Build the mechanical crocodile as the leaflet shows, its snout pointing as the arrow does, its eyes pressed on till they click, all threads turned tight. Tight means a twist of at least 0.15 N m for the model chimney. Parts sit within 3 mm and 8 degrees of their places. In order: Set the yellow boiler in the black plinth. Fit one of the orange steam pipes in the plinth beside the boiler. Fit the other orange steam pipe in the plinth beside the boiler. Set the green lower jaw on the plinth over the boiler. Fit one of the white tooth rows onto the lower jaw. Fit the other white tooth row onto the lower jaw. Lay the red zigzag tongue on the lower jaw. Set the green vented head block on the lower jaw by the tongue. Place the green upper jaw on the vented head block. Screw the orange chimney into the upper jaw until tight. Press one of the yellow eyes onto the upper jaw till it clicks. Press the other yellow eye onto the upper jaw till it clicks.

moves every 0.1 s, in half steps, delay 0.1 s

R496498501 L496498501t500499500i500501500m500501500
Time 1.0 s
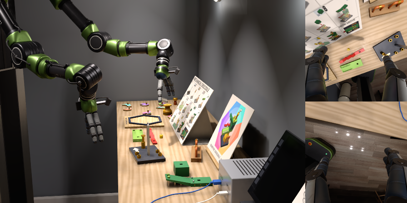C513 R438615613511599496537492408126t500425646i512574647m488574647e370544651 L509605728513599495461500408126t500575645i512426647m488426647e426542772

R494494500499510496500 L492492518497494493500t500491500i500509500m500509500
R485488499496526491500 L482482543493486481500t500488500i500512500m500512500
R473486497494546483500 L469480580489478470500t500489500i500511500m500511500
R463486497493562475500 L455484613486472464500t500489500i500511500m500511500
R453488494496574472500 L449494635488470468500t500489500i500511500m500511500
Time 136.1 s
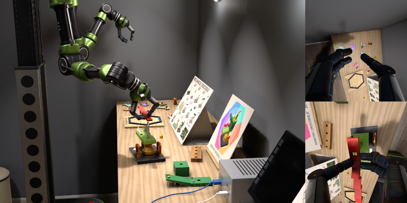C513 R487616673523597506406524475012t500486628i512515630m488515630e398564728 L453551919531591527595473484020t500519646i512482646m488483647e381566860

R498510501
R498510501
R498510501
R498512501
R498512501
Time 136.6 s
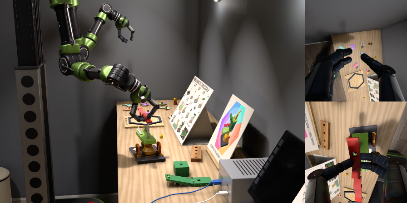C513 R487619673521598507406522475012t500486628i512515630m488515631e399564727 L453551919531591527595473484020t500519646i512482646m488483647e381566860

R498512501
R498512501
R497512499
R497512499
R497510499
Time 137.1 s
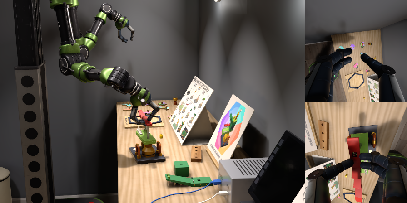C513 R487622673521597507406522475012t500486628i512515630m488515631e399564727 L453551919531591527595473484020t500519646i512482646m488483647e381566860

R498510501
R498508501
hold
hold
hold
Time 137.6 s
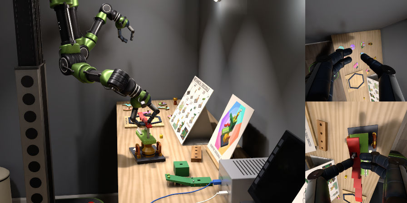C513 R487624673521597507406522475012t500486628i512515630m488515631e399564727 L453551919531591527595473484020t500519646i512482646m488483647e381566860

R498516501
R498534501
R498548501
R497550499
R497548499
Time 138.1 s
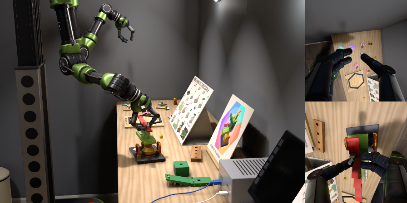C513 R487630673521598507406522475013t500486628i512515630m488515631e400564726 L453551919531591527595473484020t500519646i512482646m488483647e381566860

R497542499
R498532501m500492496
R498522501
R498512501
hold
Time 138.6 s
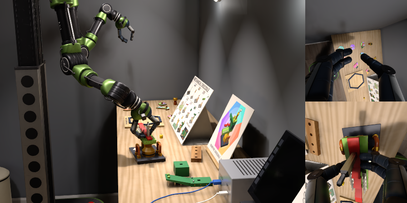C513 R487637673521597507406522475013t500486628i512515630m488515631e401564725 L453551919531591527595473484020t500519646i512482646m488483647e381566860

hold
hold
Rt500507496i500496499m500494498
Rt500502499i500498500m500498500
Rt500499500i500501500m500501500
Rt500498500i500503500m500502500
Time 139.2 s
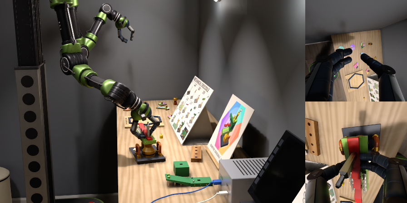C513 R487637673521598507406522475013t500485628i512515630m488515631e401564725 L453551920531591527595473484020t500519646i512482646m488483647e381566860

Rt500496500i500504500m500504500
R498500501t500495500i500506500m500506500
Rt500491501i500509501m500510501
Ri500510501m500510501
Ri500509501m500509501
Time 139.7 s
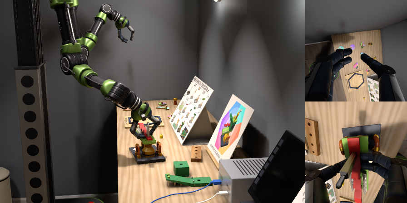C513 R487637673521597507406522475023t500480628i512519629m488519630e401564725 L453551920531591527595473484020t500519646i512482646m488483647e381566860

Ri500508501m500507501
Ri500506502m500506502
hold
R496498501
R496484501i500503502m500503502
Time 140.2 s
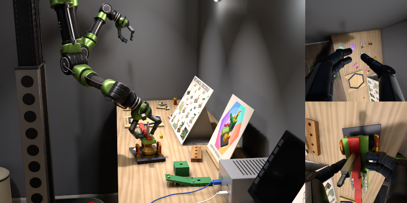C513 R487637673521598506406522475034t500475629i512526630m488526630e401564725 L453551920531591527595473484020t500519646i512482646m488483647e381566860

R496462501i500502502
R497430499i500498501m500499501
R497404499i500496499m500496499
R498390501i500495499
R498386501
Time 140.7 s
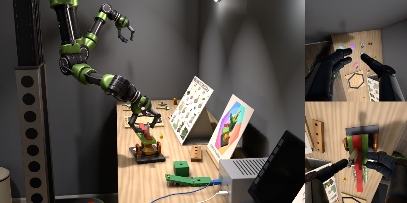C513 R487628673521597506406522475035t500475629i512527632m488527632e400564727 L453551919531591527595473484020t500519646i512482646m488483647e381566860

R498400501
R498420501m500499500
R498450501
hold
hold
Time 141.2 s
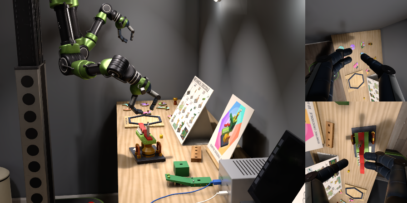C513 R487609673521597506406522475032t500475629i512524631m488524631e399564727 L453551919531591527595473484020t500519646i512482646m488483647e381566860

hold
hold
Rt500500501
Rt500494507i500506506m500506506
Rt500478515i500521514m500521514
Rt500461516i500539516m500538516
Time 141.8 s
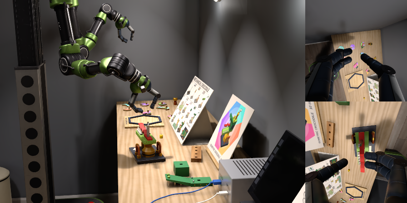C513 R487608673521598507406522475035t500474631i512525632m488525632e399564727 L453551919531591527595473484020t500519646i512482646m488483647e381566860

Rt500461510i500542510m500542510
Ri500529502
Ri500514499
Rt500493499m500504499
hold
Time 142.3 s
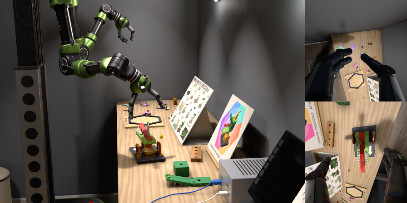C513 R487608673521597507406522475126t500429646i512573647m488573647e399564727 L453551919531591527595473484020t500519646i512482646m488483647e381566860

hold
B500497500
B501492500
B502485500
B503479499
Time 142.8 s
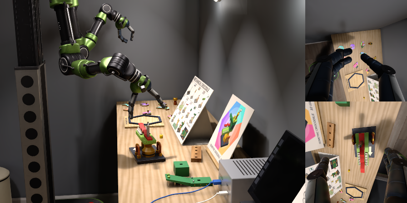C513 R487608672521597506406522475126t500425646i512574647m488574647e399564725 L453551918531591526595472484020t500519646i512482646m488483647e381566858

B503474499
R499502492 B504469499
B504463499
B505458499
B505454499
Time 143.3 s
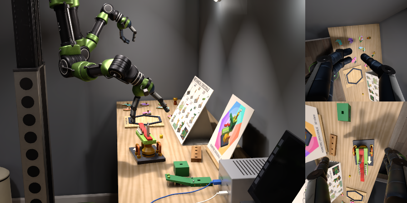C513 R491608654521598506406522475126t500425646i512574647m488574647e403564710 L458551901531591526595473484020t500519646i512482646m488483647e385566843

B506450499
B506446499
B507443499
B507440499
B508437499
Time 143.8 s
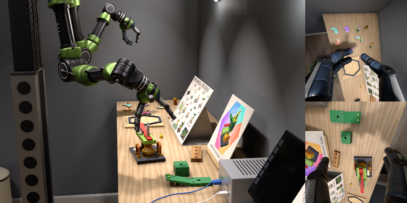C513 R497608624521597506406522475126t500425646i512574647m488574647e409564682 L464551871531591526595473484020t500519646i512482646m488483647e391566815

B508435498
B508434498
B508433499
B508433499
B508433498
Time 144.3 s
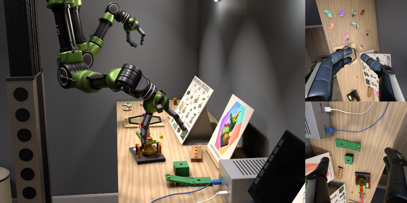C513 R504608588521597506406522476126t500425646i512574647m488574647e416564647 L473551835531591526595473483020t500519646i512482646m488483647e399566779

B508434498
B508435499
B507437499
B507439499
B507442498
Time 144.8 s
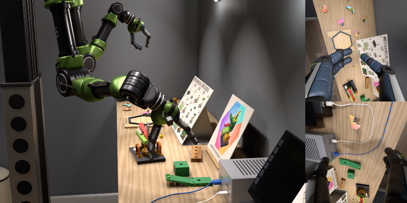C513 R511608552521598506405522476126t500425646i512574647m488574647e423564611 L481551799531591526595473482020t500519646i512482646m488483647e407566744

B506445498
B506449499
B506453499
B505458499
B504463499
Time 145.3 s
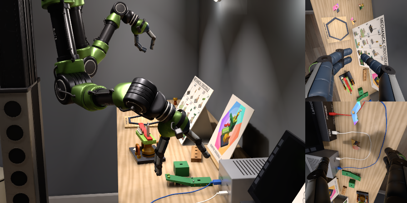C513 R516608525521597506405522477126t500425646i512574647m488574647e429564581 L487551772531591526594473482020t500519646i512482646m488483647e414566714

B504468500
B503473500
B503479499
B502485499
B501490500
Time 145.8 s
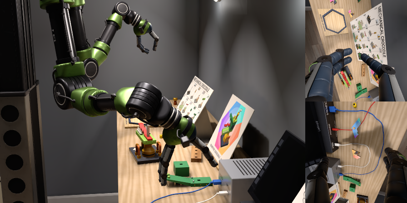C513 R519608507521597506405522477126t500425646i512574647m488574647e432564565 L491551754532591526594473482020t500519646i512482646m488483647e417566698

hold
hold
hold
R495492532492488497500t500509500i500492500m500492500
R492490563482474492500t500512500i500488500m500488500
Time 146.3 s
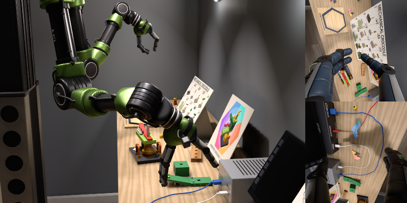C513 R519608506521597506405522477126t500425646i512574647m488574647e433564562 L491551753531591526594473482020t500519646i512482646m488483647e418566695

R489496605473460491500m500489499
R486504632468454489500t500510499i500490499m500490499
R483510648470450490500t500510500i500490500m500489500
R482516655475450490500t500510499i500490499m500495500
R484522654481452494500t500504500i500496500m500494500
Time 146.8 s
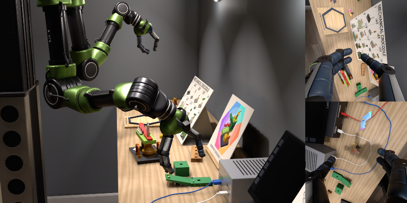C513 R518608529527596494418520447096t500443646i512556647m488555647e422566575 L491551753531591526594473482020t500519646i512482646m488483647e418566695

R485526651486452497500i500501500m500499500
R486528649490452497500t500504500i500497500m500494500
R486530649495452498500t500502500i500498500m500498500
R486532649497452499500t500505500i500496500m500496500
R486534649500452500500t500500501i500499500m500501500
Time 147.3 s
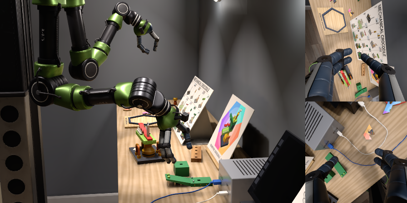C513 R516614561531595495442515420086t500448645i512552647m488550646e409566582 L491551753531591526594473482020t500519646i512482646m488483647e418566695

R486536649501452502500t500499500m500501500
R488538648501452502500t500499500
R490540647500454500500
R490542647497454499500
R490546647494454496500
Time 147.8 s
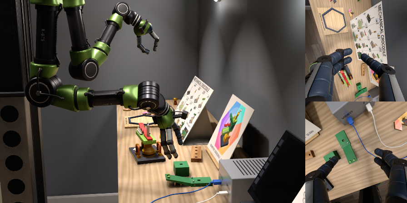C513 R514622592531595503471513405086t500448646i512551647m488551646e406565578 L491551753531591526594473482020t500519646i512482646m488483647e418566695

R493548644490456495500
R495550633487460494500
R497548617487464494500
R500546596487470494500
R503542576490476495500
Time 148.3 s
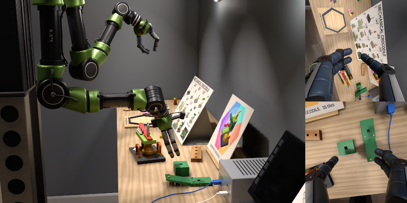C513 R514632620533594504500504400086t500448646i512551647m488551646e413566575 L491551754531591526594473482020t500519646i512482646m488483647e418566695

R505540554
R506536534
R505524518500498500500
hold
hold
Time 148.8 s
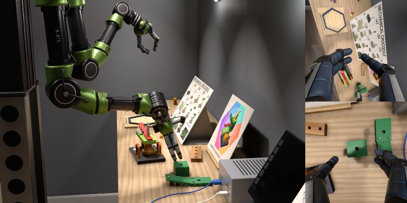C513 R515639629534594503509500400086t500448646i512551647m488551646e421566577 L491551754531591526594473482020t500519646i512482646m488483647e418566695

hold
R499500498
hold
R503510497
R511530496
R518548495
R522560496
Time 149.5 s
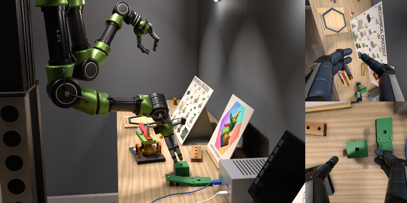C513 R516640629534594503509500400086t500448646i512551647m488551646e422566578 L491551754531591526594473482020t500519646i512482646m488483647e418566695

R520560497
R518550497
R512536498
hold
hold
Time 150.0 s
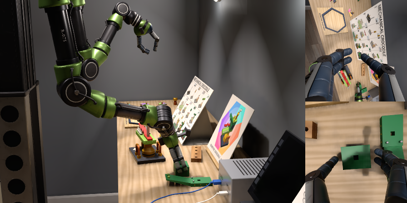C513 R520652629534594503509500400086t500448646i512551647m488551646e429566581 L491551754531591526594473482020t500519646i512482646m488483647e418566695

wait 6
R499500498
hold
hold
hold
Rt500508500i500492500m500491500
Rt500511500i500488500m500488500
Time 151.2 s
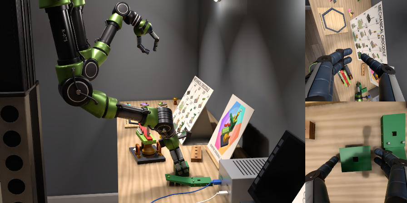C513 R521654629534594503509500400086t500448646i512551647m488551646e430566581 L491551754531591526594473482020t500519646i512482646m488483647e418566695

Rt500511500i500488500m500488500
Rt500511500i500488500m500488500
Rt500512500i500488500m500488500
Rt500503500i500498500m500498500
Rt500511498i500493499m500493499
Rt500519496i500487498m500487498
R497486499t500521495i500484497m500485497
